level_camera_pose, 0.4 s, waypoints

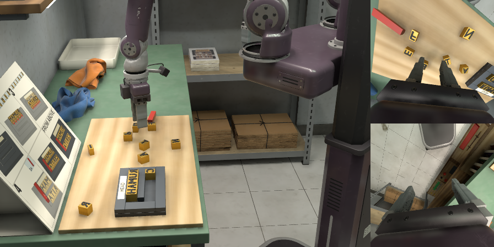R 232 475 1579, 0 100 0, -73 0 -69, 94. L -144 595 1242, 1 100 -1, 35 -1 -94, 40. Base. Camera 675, -1 44 90, 100 2 0
R558619645500600500427500431094 L464649560501600499535499406040 B500500500

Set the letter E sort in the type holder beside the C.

L461653577501600500497500400040
